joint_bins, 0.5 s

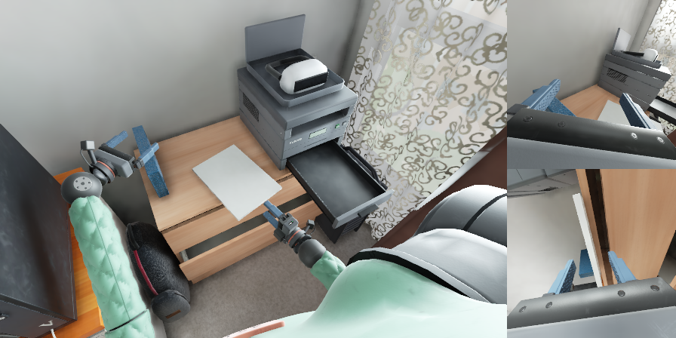R joints -32 17 -1 112 -12 12 115, 511 -297 7, 97 23 0, 0 0 -100, 61. L joints 9 -6 -2 107 60 -59 123, 788 11 245, 61 -79 -7, -79 -61 -2, 110. Torso joints 746. Camera 123 -38 800, 56 -29 -77, -46 -89 0

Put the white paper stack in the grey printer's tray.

147 127 121 119 130 117 125 90 128 128 128 128 128 128 128 255 128
